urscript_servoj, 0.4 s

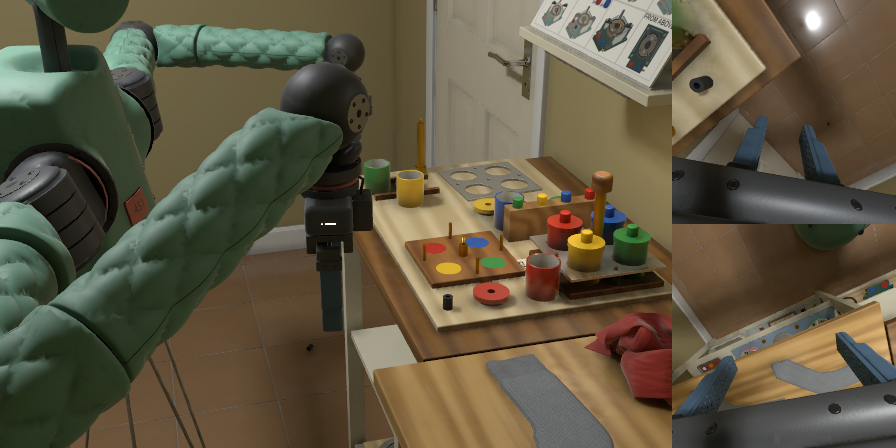R joints 112 86 -83 136 -67 109 -127, 447 -424 1125, 0 0 -100, 0 100 0, 110. L joints 97 102 -97 122 89 -90 71, 476 643 907, -1 0 -100, -78 62 0, 36. Torso joints 580. Base. Camera 461 -1281 1603, -1 91 -42, 100 -1 -4
servoj([1.9507, 1.5047, -1.4431, 2.3705, -1.1777, 1.8961, -2.2089]) # right
rq_move(0) # right
servoj([1.6898, 1.7870, -1.6986, 2.1323, 1.5466, -1.5764, 1.2436]) # left
rq_move(171) # left
set_torso([0.580])
set_base([0.000, 0.000, 0.0000])

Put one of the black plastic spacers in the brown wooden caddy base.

servoj([1.9508, 1.5038, -1.4432, 2.3709, -1.1777, 1.8965, -2.2077]) # right
servoj([1.6897, 1.7874, -1.6988, 2.1317, 1.5469, -1.5755, 1.2427]) # left
set_base([-0.017, 0.091, -0.0024])
